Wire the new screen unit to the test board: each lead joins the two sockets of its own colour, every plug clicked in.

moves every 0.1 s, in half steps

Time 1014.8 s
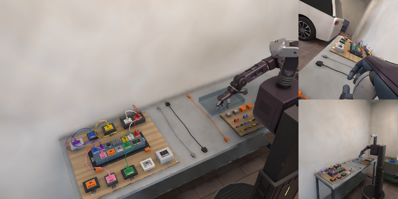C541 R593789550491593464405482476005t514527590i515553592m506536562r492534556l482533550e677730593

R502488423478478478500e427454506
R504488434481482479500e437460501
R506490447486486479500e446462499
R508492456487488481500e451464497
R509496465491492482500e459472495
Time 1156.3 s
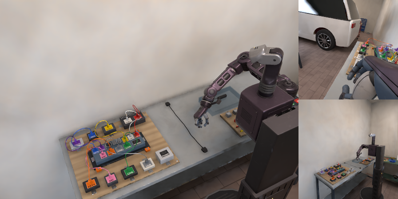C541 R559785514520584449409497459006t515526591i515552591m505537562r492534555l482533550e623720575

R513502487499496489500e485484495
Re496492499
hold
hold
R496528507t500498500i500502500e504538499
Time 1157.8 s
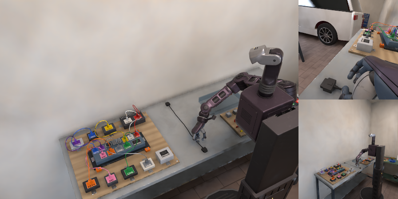C541 R558819518523583449409500458009t514524591i515554592m505537562r492534555l482533550e622749567

hold
hold
R504516489500494500500
R505532477500490500500
R507540473
R508538475500496500500
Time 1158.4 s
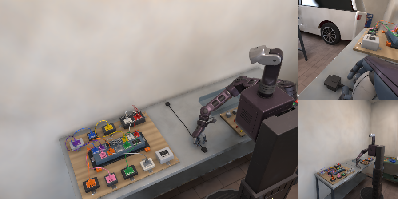C541 R559825514525583450411500454009t514524591i515554592m505537562r492534555l482533550e621753564

R508530482
R506522487
R504512493
hold
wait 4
R500502500
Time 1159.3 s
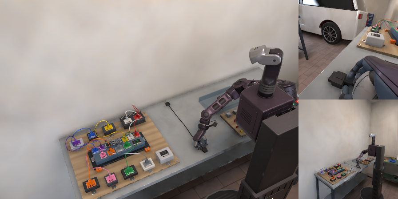C541 R560828512526583450411500454009t515525591i515554592m505537562r492534555l482533550e621756563

hold
hold
Rt499505500i500495500
hold
R501502498t500504500i501495500
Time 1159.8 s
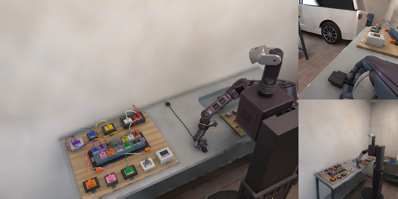C541 R560828512526583450411500454003t515528591i515550592m505537562r492534555l482533550e621756563

Ri501495500
Ri501495500
Rt500502500i500495500
Rt500499500i500499500
Rt500505498i501495497m500499499r500500499
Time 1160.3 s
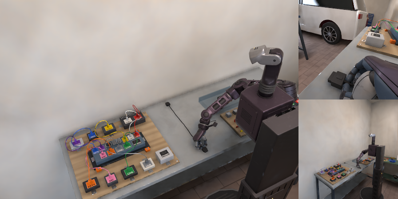C541 R560828512526583450411500454000t515529591i516546592m505537562r492534555l482533550e621756563

Rt501510495i502490494m500500497r500500497l501500498
R500502500t501509496i502491495
Rt501505498i501495497m500500497
Rt500505498m500500497r500500498l500500498
Rr500500498
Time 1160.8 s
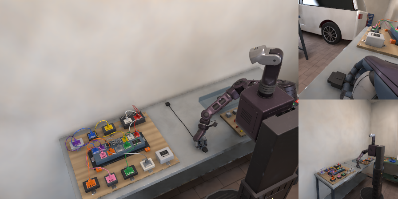C541 R560828512526583450411500454000t515530590i516545592m506537557r492534552l482533547e621757563

Rm500500497r500500498l500500498
hold
Rm500500498r500500498l501501498
R500486500
R500460500502500501500m500501498r500500498l500501498e493460521
R497434503507498504500e491432533
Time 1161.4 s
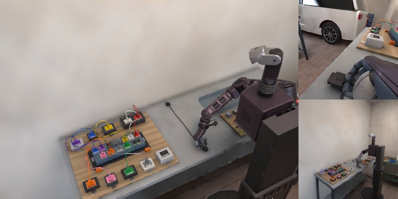C541 R560825512525583450411500454000t515530590i517545592m506537554r492534549l483534544e621754564

R496416507511494510500t501506497i501494497r499501499e490412537
R494404513518492516500t501507496i501493496l500501499e498404537
R493394517521492519500t501509496i501491495e508404534
R490386518524490523500t501510495i500491494r500501499e510400528
R489386520526490523500t501511494i501490493e510390522
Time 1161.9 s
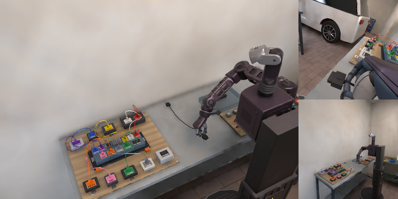C541 R558801516516592465414495449000t514531590i516545592m506538553r491535548l482535543e621730573

R489386520526490523500t502512494i503489493r500501499e510394516
R490388518524490523500e515396507
R490388518524490523500e520402502
R490388518526490523500e521398494
R489388520526490523500e528406492
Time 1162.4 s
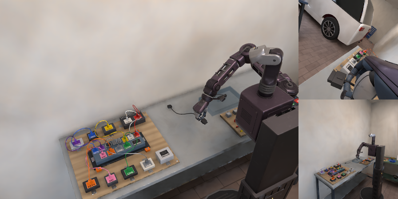C541 R555774522498599488420491440000t514531590i516544592m506538553r491536547l482535543e624704574

R490390518526490523500e531416489
R491390520526490523500e536424486
R492390518526490523500e538432485
R489390520526490523500e538442485
R489388520526490523500e538448485
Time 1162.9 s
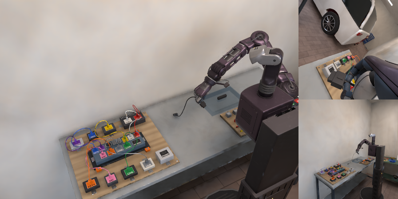C541 R553749527481598507427491433000t514531590i516544592m506538553r491536547l482535543e633686571

R489392520526490523500e537456484
R489390520526490523500e536460486
R490392518522492522500e530468486
R491390516517494518500e525472487
R495388509513496513500e518474485
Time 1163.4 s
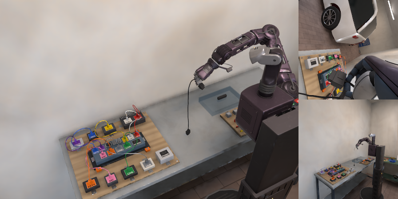C541 R550719533460588525434492425000t514531590i516544592m506538553r492536547l482535543e641676567

R497388503e507474483
R498400499e501476484
R498416499e497478484
R498444499
hold
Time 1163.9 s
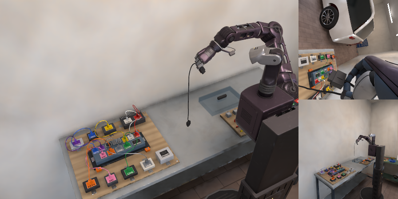C541 R549697534458586527435493424000t514531590i516544592m506538553r491536547l482535543e642671564

hold
hold
hold
hold
hold
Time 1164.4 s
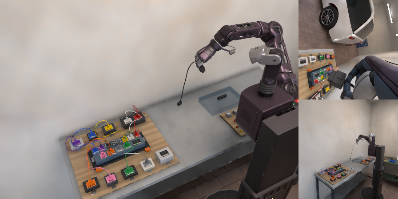C541 R549695533458586527435493424000t514531590i516544592m506538553r491536547l482535543e641671563

hold
hold
hold
hold
hold
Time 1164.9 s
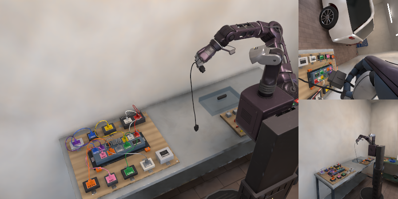C541 R549695533458586527435493424000t514531590i516544592m506538553r491536547l482535543e641671563

hold
hold
B499502500
B498510500
B495521500
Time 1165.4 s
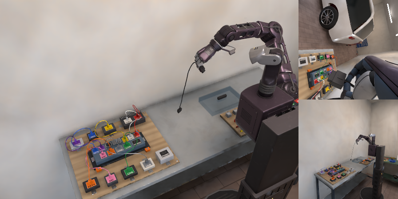C541 R549695533458586527435492424000t514531590i516544592m506538553r491536547l482535543e640671562

B492533500
B490542499
Rt501510495i502490494 B489551499
Rt501506497i501493497 B487556499
Rt501505497i501494497 B485561500
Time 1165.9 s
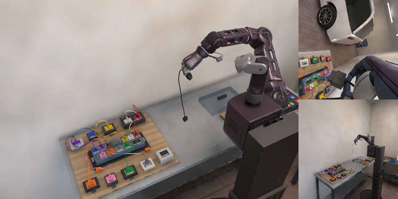C541 R529695518458586527435492424000t514531590i516545592m506538553r491536547l482535543e621671548

B485564500
Rt501506497 B485564499
B485562499
B486559499
B488553500
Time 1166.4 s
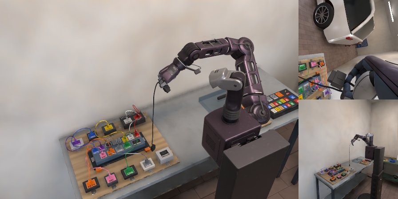C541 R501695496458587528435493424000t514530590i516545592m506538553r491536547l482535543e594671526

B489547500
B491537500
B494527499
B497516499
hold
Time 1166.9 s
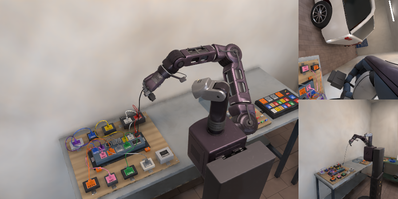C541 R486695485458587528435493425000t514530590i516545592m506538553r491536547l482535543e579671515

hold
hold
hold
hold
hold
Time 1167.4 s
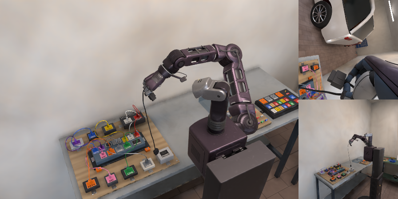C541 R487695486458586528435493425000t514530590i516545592m506538553r491536547l482535543e579671515

hold
hold
R510494522
R518486548
R528478576
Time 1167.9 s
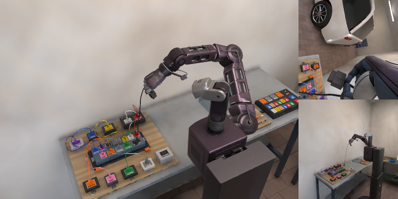C541 R488694490458586528435493425000t514530590i516545592m506538553r491536547l482535543e581673516

R534474589
R535472593e531524516
R534472589502498501500e526518510
R530476577
R525482560
